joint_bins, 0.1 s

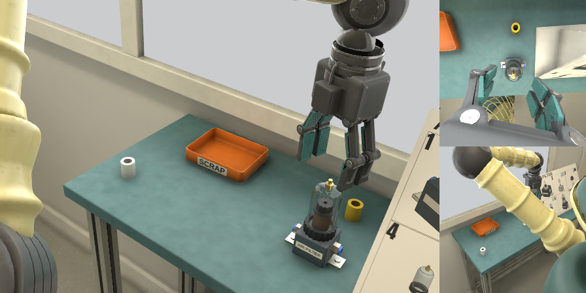R joints 132 -9 -87 127 52 -70 128, 329 -613 979, 0 0 -100, -84 -54 0, 70. Torso joints 459. Camera -217 -425 1353, 84 -4 -54, -1 -100 5

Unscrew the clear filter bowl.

127 129 130 128 130 130 127 158 128
